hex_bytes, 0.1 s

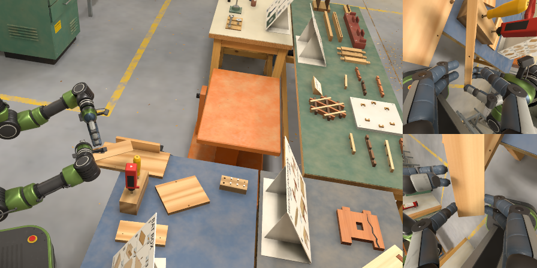R -364 1192 1237, -12 76 64, 35 63 -69, 43, tips 0 -29 144, 12 31 146, -12 31 146. L -333 1158 1291, 33 72 -60, 17 -68 -71, 39, tips 0 29 145, 12 -28 147, -12 -28 147. Base. Camera 2108, 6 64 77, 100 -9 0

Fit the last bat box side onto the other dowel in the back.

800800800800800800C6C8008008008008008008008008007F87FB85E8017FF7F1AF2800800800800800800800800800800800800
